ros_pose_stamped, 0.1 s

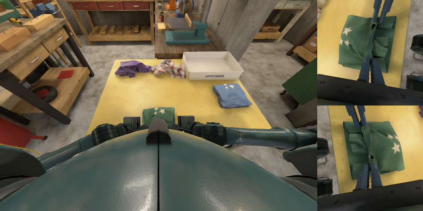R 310 -62 857, 44 47 -76, 86 2 51, 7. L 306 57 858, 46 -46 -76, -86 -1 -51, 6. Base. Head 0 54. Camera 102 0 1323, 58 0 -81, 0 -100 0
right_pose: {position: {x: 0.3098, y: -0.0625, z: 0.8566}, orientation: {x: 0.610, y: 0.713, z: 0.344, w: 0.017}}
right_gripper: {position: 0.0066}
left_pose: {position: {x: 0.3056, y: 0.0571, z: 0.8584}, orientation: {x: -0.620, y: 0.704, z: -0.347, w: 0.020}}
left_gripper: {position: 0.0061}
base: {forward: 0.0000, left: 0.0000, turn_left: 0.000}
head: {pan: -0.001, tilt: 0.948}

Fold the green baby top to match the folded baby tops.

right_pose: {position: {x: 0.3099, y: -0.0615, z: 0.8587}, orientation: {x: 0.613, y: 0.714, z: 0.338, w: 0.011}}
right_gripper: {position: 0.0223}
left_pose: {position: {x: 0.3058, y: 0.0571, z: 0.8605}, orientation: {x: -0.623, y: 0.704, z: -0.341, w: 0.014}}
left_gripper: {position: 0.0221}
base: {forward: 0.0002, left: 0.0000, turn_left: 0.000}
head: {pan: -0.001, tilt: 0.947}
